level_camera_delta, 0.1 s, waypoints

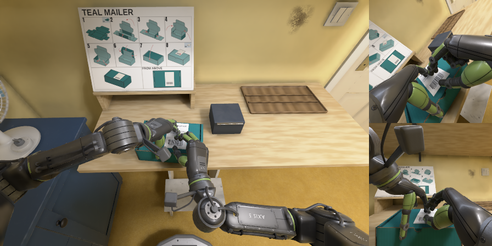R -22 446 304, -53 47 71, 35 -65 68, 18, tips 15 30 124, 23 63 125, 6 63 125, -10 40 66, -21 40 59. L -58 477 329, 9 99 12, -51 15 -85, 96, tips 15 10 124, 24 -103 125, 6 -104 125, -10 -40 66, -22 -40 59. Base. Head 0 49. Camera 1411, 0 75 66, 100 0 0

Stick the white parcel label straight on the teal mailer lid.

R499501501500500500500t500500500i500500500m500500500r500500500l500500500 L499508498496501501499t500500501i500500500m500505502r500500500l500500500 B500500500 E497500
